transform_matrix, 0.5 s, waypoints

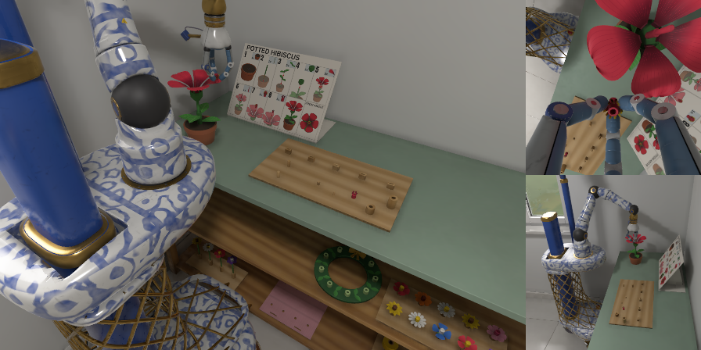R 449 128 276, -3 3 -100, 100 -4 -3, 15, tips 0 -16 146, 14 8 146, -13 7 146. Camera -336 -548 669, 67 43 -61, 54 -84 0
matrix: 0.039 0.999 -0.029 0.449 0.999 -0.038 0.034 0.128 0.033 -0.030 -0.999 0.276; gripper: 0.015; thumb: 0.000 -0.016 0.146; index: 0.014 0.008 0.146; middle: -0.013 0.007 0.146

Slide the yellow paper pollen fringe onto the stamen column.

matrix: -0.066 0.997 -0.039 0.457 0.997 0.068 0.047 0.231 0.049 -0.036 -0.998 0.316; gripper: 0.000; thumb: 0.000 -0.010 0.143; index: 0.005 0.003 0.141; middle: -0.004 0.002 0.142
